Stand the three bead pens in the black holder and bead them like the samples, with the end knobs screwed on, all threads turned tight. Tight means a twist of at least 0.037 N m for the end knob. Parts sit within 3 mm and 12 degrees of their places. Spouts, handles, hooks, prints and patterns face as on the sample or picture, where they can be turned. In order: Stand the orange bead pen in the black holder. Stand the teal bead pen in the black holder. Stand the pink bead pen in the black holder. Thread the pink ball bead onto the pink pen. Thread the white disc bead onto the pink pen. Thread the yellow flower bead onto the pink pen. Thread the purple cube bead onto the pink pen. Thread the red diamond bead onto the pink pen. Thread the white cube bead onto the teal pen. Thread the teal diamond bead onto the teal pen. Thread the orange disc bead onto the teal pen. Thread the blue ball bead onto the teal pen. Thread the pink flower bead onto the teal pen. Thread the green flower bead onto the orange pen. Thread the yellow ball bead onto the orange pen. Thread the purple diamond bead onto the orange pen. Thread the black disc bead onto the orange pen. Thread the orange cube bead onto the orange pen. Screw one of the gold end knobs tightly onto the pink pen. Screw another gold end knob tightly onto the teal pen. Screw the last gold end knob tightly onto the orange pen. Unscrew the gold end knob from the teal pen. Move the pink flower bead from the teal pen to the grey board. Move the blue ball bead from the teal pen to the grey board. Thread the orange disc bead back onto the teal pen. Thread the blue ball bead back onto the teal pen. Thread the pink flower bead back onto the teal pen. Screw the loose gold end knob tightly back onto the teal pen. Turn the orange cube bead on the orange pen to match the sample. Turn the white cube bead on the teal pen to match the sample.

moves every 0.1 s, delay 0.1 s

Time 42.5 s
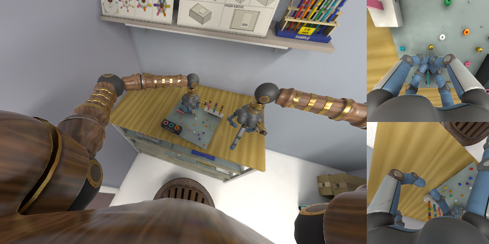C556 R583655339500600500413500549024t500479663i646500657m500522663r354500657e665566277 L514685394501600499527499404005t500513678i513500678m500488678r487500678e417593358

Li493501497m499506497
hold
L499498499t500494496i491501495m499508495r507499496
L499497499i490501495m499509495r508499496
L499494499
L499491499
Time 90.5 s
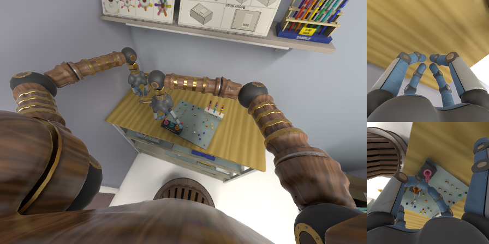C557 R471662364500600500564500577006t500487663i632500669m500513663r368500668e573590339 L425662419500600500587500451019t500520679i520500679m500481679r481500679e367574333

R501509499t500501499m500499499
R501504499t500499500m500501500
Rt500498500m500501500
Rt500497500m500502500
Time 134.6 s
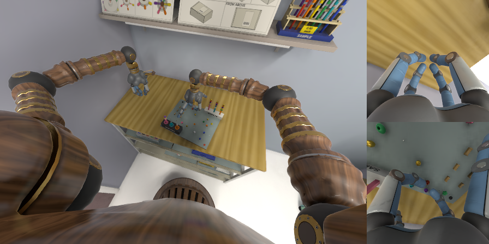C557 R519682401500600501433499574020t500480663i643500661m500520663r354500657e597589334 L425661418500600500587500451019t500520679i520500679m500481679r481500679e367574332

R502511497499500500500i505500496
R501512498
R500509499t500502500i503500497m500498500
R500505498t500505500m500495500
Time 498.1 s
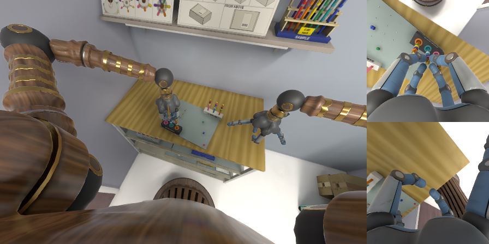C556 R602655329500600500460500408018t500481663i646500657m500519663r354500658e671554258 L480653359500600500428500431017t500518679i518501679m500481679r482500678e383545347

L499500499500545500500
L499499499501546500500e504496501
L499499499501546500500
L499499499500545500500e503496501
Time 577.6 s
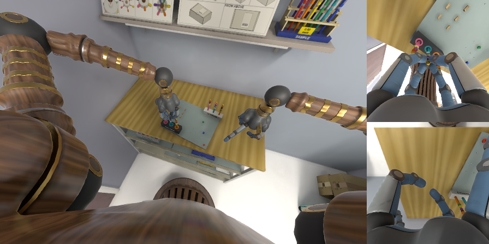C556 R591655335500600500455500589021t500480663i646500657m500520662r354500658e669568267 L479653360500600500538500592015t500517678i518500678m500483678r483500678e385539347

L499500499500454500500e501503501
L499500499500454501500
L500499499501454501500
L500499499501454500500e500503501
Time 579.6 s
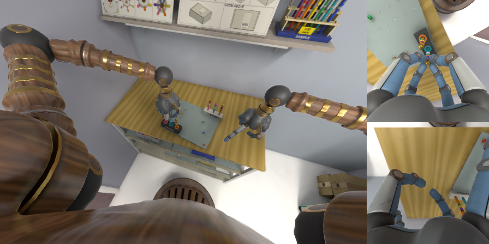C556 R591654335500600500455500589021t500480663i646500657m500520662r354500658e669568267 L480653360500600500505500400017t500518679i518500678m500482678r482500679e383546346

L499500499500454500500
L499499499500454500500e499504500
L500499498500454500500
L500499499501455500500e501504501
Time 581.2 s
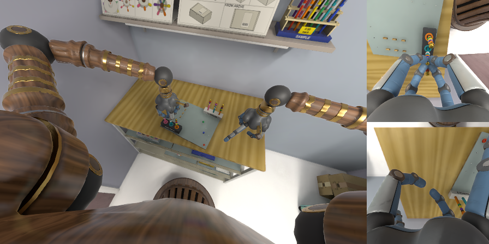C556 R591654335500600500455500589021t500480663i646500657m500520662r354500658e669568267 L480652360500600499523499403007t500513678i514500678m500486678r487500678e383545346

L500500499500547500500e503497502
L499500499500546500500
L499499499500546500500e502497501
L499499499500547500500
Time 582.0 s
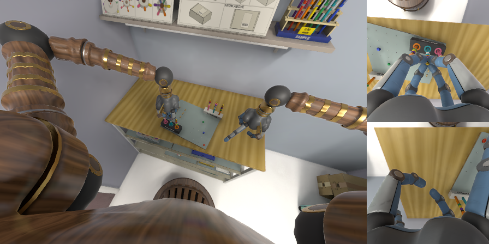C556 R591654335500600500455500589021t500480663i646500657m500520662r354500658e669568267 L479653360499600499406499466007t500513678i514500678m500486678r487500678e384543347

L499499499500547500500
L499499499500546500500e501497501
L500499499500546499500
L500499499500546500500e501497501
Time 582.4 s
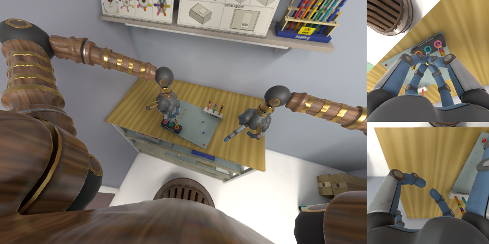C556 R591655335500600500455500589021t500480663i646500657m500520662r354500658e669568267 L480653360499600499407499537007t500513678i514500678m500486678r487500678e385542347

L499500499500546500500
L499500499500547500500e502498501
L499499499500547500500
L499499499500546500500e502498501
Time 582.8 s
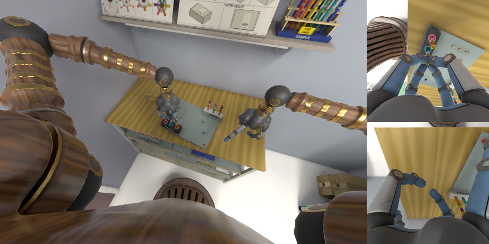C556 R591654335500600500455500589021t500480663i646500657m500520662r354500658e669568267 L480653360499600500455500589007t500513678i514500678m500486678r487500678e385540347

L499500499500546500500i493501497
L499500499500547500500e502498501
L499500499500547499500
L499499499500546499500e501498500
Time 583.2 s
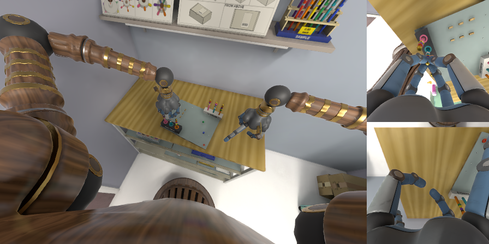C556 R591654335500600500455500589021t500480663i646500657m500520662r354500658e669568267 L479653360499600500525500597007t500513678i514500678m500486678r487500678e385540347

L499499499500546500500
L500499499500543500500
L500500499500526500500
L499499499500509500500
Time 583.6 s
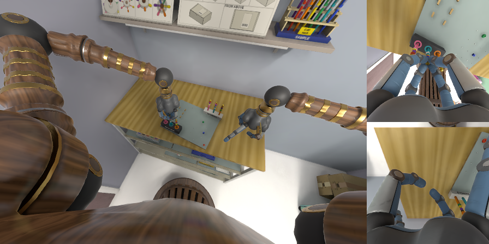C556 R591655335500600500455500589021t500480663i646500657m500520662r354500658e669568267 L480653360500600500579500561007t500513678i514500678m500486678r487500678e386540347

L499499499e503499501
Le503498501
hold
Lt500497498i495501497m500505497r505500497
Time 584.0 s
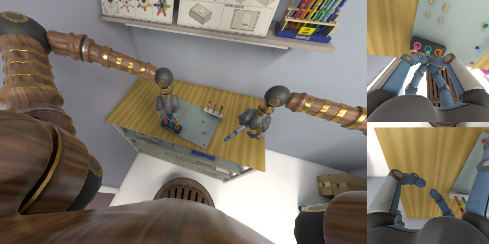C556 R591655335500600500455500589021t500480663i646500657m500520662r354500658e669568267 L480653360499600500581500558007t500513678i514500678m500486678r487500678e386538347

Lt500499499i498500499m500502499r502500499
Lt500501500i501500500m500499500r499500500
Lt500501500r499500500
Lt500502500i502500500m500498500r498500500
hold
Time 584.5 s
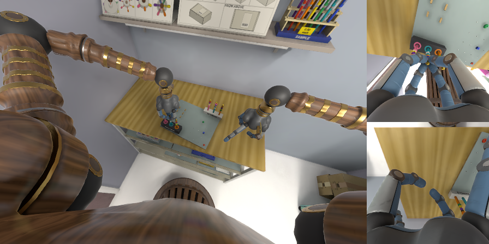C556 R591655335500600500455500589021t500480663i646500657m500520662r354500658e669568267 L480653360500600500581500559012t500516678i516501678m500484678r485501678e386538347

hold
Lt500501500i501500500m500499500r499500500
L499500499500497500500t500501500i501500500m500498500r498500500
L499499499500480500500t500502501m500498501r498500501
L499499499500462500500i501500501e500504501
L500500499500455500500r498500501
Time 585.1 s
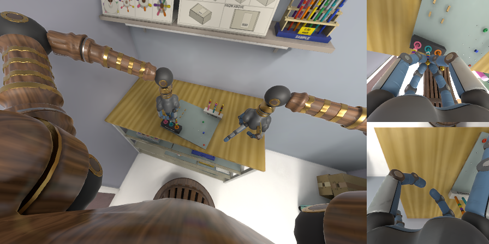C556 R591655335500600500455500589021t500480663i646500657m500520662r354500658e669568267 L479653360499600500566500575015t500518678i517501678m500482678r483501678e386539347

L500500499500454500500e500502501
L499499499500453500500
L499499499500453500500
L500500499500454500500e499504501
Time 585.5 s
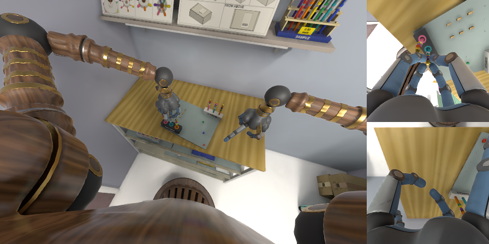C556 R591655335500600500455500589021t500480663i646500657m500520662r354500658e669568267 L479653360500600499500501600017t500518679i518501679m500482679r481501679e385541347

L499500499500454500500
L499499499500454500500e502503501
L500499499500454500500
L500499499500453500500e501503501
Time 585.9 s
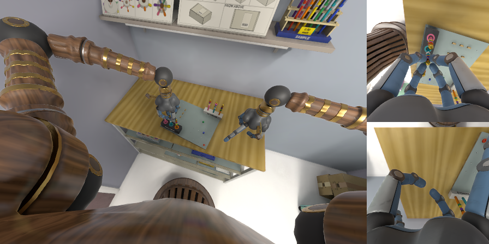C556 R591655335500600500455500589021t500480663i646500657m500520662r354500658e669568267 L480653360500600499435501576017t500518679i518501679m500482679r481501679e384542347

L499500499500453500500
L499499499500454500500e499503500
L499499499500454500500
L500499499500454500500e501503501
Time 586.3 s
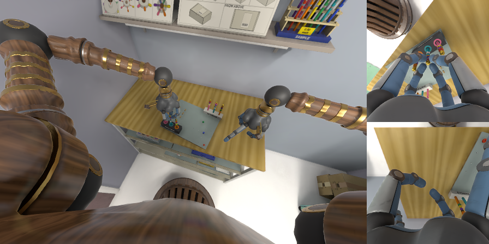C556 R591655335500600500455500589021t500480663i646500657m500520662r354500658e669568267 L480653360501600499401501513017t500518679i518501679m500482679r481501679e383543346

L500500499500454500500
L499500499500454500500e501504501
L499499499500453500500
L499499498500453500500e501505501
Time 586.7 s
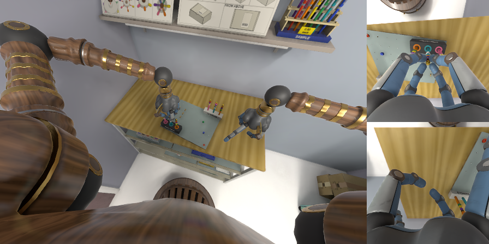C556 R591655335500600500455500589021t500480663i646500657m500520662r354500658e669568267 L479653360501600500417500444017t500518679i518501679m500482679r481501679e383544346

L500500498500454500500
L500499499500454500500e500505501
L499499499500454500500
L499499499500454500500e498504500
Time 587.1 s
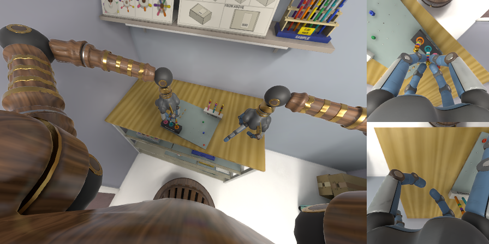C556 R591655335500600500455500589021t500480663i646500657m500520662r354500658e669568267 L480653360500600500475500403017t500518679i518501679m500482679r481501679e382546346

L499500499500454500500
L499500499500453500500e501504501
L499500499500453500500
L500499499501454500500e500505501
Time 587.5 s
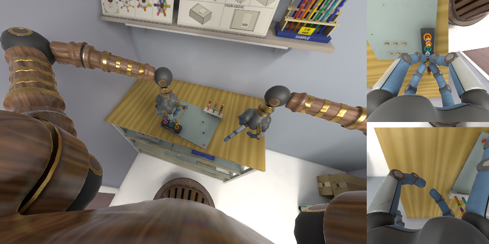C556 R591655335500600500455500589021t500480663i646500657m500520662r354500658e669568267 L479653360500600500545500411017t500518679i518501679m500482679r481501679e382547346

L500499499501454500500
L499499499500457500500e498505500
L499499499500467500500
L500499499500477500500t500496500i495499500m500504500r504499500
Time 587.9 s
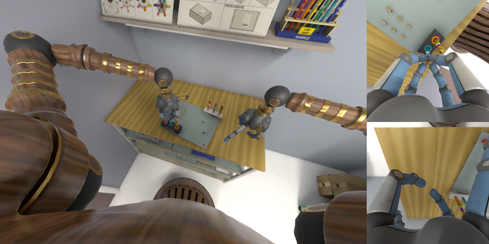C556 R591655335500600500455500589021t500480663i646500657m500520662r354500658e669568267 L479653360500600500591500458017t500518679i518501679m500482679r481501679e382549346

L500500499500486500500t500495500i494499500m500505500r505499500
L499500499500499500500t500495500m500505500r506500500
L499500499501522500500t500498499i496500498m500503498r503500498e502496501
L499500499501540500500t500496497i493500495m500507496r507500496
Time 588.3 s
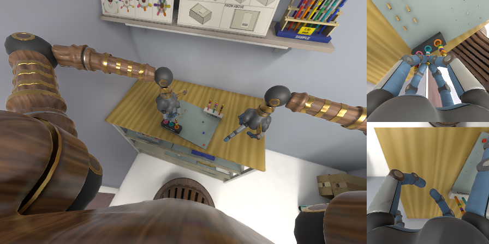C556 R591655335500600500455500589021t500480663i646500657m500520662r354500658e669568267 L480653360500600500595500467009t500514679i514500680m500485680r485500680e382549346

L500499499500545500500t500494496i490501494m500509494r509500494e502495501
L500499499499546500500i491501495
L499499499500546500500i492501496m500508496e503496501
L499499499500546499500r508499496
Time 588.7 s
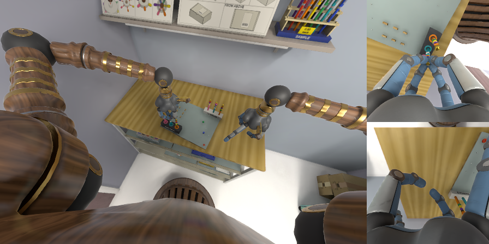C556 R591654335500600500455500589021t500480663i646500657m500520662r354500658e669568267 L480653360500600500551500414007t500514678i513500678m500486678r486500678e382547346

L499499499500546500500m501507497e502496501
L499500499500546500500
L500500499500546500500e504497502
L499500499500546500500
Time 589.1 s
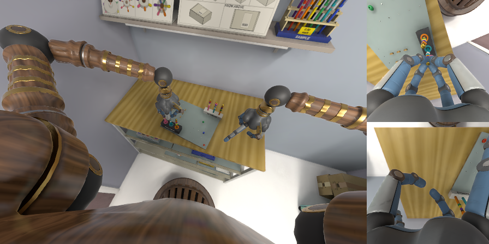C556 R591655335500600500455500589021t500480663i646500657m500520662r354500658e669568267 L480653360501600500482500402007t500513678i513500679m500486678r486500678e383545346

L499499499500546500500e502497501
L499499499500546500500
L500499499500546500500e504497502
L500499499500546500500
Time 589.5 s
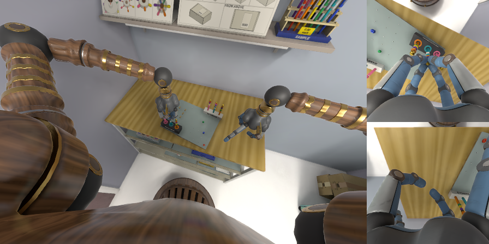C556 R591655335500600500455500589021t500480663i646500657m500520662r354500658e669568267 L479653360501600500422500437007t500513678i513500679m500486678r486500678e383544346

L500500499500546500500e504497502
L500500499500546500500
L499499499500546500500e504499502
L499499499500546500500
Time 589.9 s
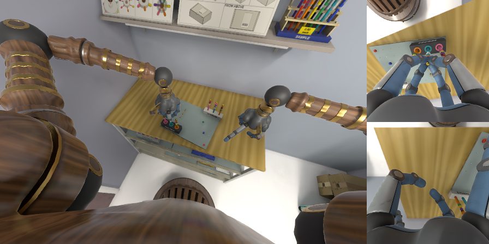C556 R591655335500600500455500589021t500480663i646500657m500520662r354500658e669568267 L480653360500600499400500504007t500513678i513500679m500486678r486500678e384542347

L499499499501546500500e502498501
L499500499501546500500
L500499499500546500500e504497502
L500499499500546500500
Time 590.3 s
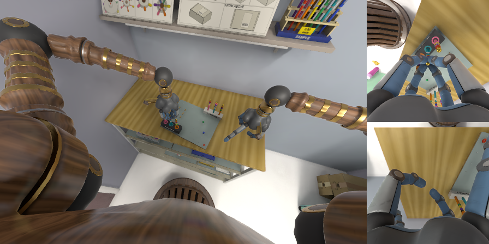C556 R591654335500600500455500589021t500480663i646500657m500520662r354500658e669568267 L480653360500600499427500569007t500513678i513500679m500486678r486500678e385541347

L499500499500546500500e502497501
L499500499500546500500
L499499499500546500500m500508496e501499501
L499499499500546500500
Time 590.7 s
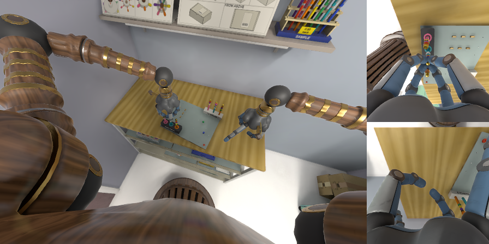C556 R591654335500600500455500589021t500480663i646500657m500520662r354500658e669568267 L480653360500600499490501600007t500513678i513500679m500486678r486500678e385540347

L500499499500546500500e504498502
L500500499500546499500
L499500499500546499500e501498500
L499499499500540500500
